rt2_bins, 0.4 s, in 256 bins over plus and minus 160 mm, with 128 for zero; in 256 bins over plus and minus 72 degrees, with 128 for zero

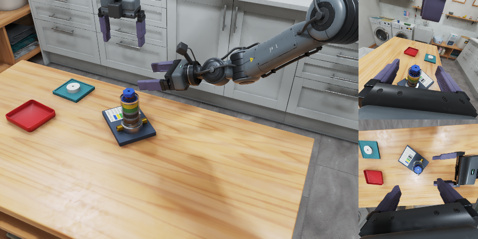R 369 4 347, 0 0 -100, -61 79 0, 94. L 327 62 238, 55 -79 -26, -82 -57 0, 94. Base. Camera 802 849 809, -47 -63 -63, -81 59 1

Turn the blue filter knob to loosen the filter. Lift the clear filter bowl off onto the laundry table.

0 128 128 96 128 128 128 0 128 128 96 128 128 128 0 128 128 128
